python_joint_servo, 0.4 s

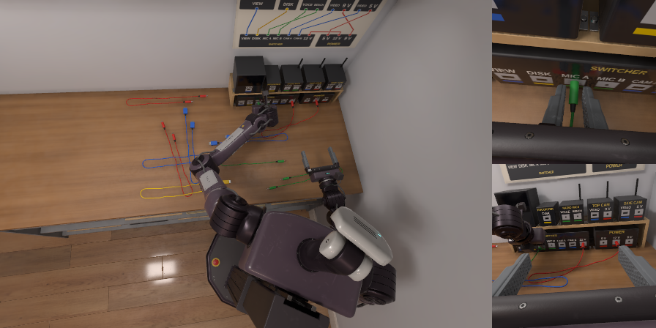R joints -12 18 -26 128 -5 -23 12, 490 1 189, 83 56 -9, 56 -83 0, 110. L joints 33 35 -36 83 -18 -67 79, 679 311 45, 61 35 -71, 50 -87 0, 20. Torso joints 641. Base. Camera -37 233 1149, 34 2 -94, 39 -91 12
right.servo_j([-0.215, 0.318, -0.458, 2.234, -0.091, -0.394, 0.208])
right.gripper.move(0.110)
left.servo_j([0.578, 0.604, -0.627, 1.446, -0.307, -1.178, 1.380])
left.gripper.move(0.020)
torso.move(0.641)
base.move(0.000, 0.000, 0.000)

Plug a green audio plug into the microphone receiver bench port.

left.servo_j([0.462, 0.628, -0.496, 1.653, -0.421, -1.235, 1.368])
